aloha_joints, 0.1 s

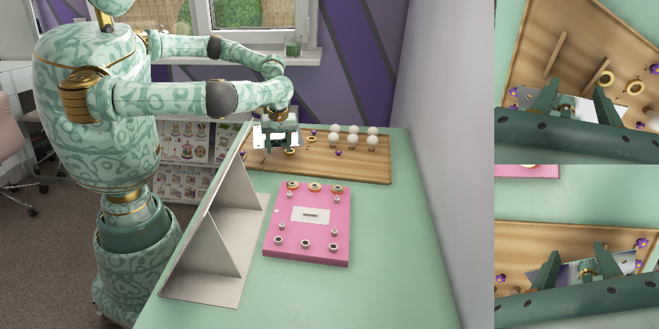R joints 98 8 -107 68 -108 84 127, 559 -20 85, 0 5 -100, -100 4 1, 53. L joints 87 32 -87 81 -128 98 107, 566 170 86, 0 -6 -100, 100 -3 0, 54. Torso joints 274. Base. Camera 461 -1063 700, -1 84 -54, 100 -3 -7
[1.513, 0.553, -1.518, 1.408, -2.237, 1.704, 1.874, 0.49, 1.712, 0.136, -1.860, 1.190, -1.887, 1.471, 2.223, 0.48, 0.274, 0.000, 0.000, 0.000]

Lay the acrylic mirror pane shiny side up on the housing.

[1.505, 0.540, -1.503, 1.407, -2.228, 1.694, 1.898, 0.48, 1.704, 0.134, -1.844, 1.191, -1.878, 1.456, 2.231, 0.48, 0.274, 0.002, -0.005, -0.005]
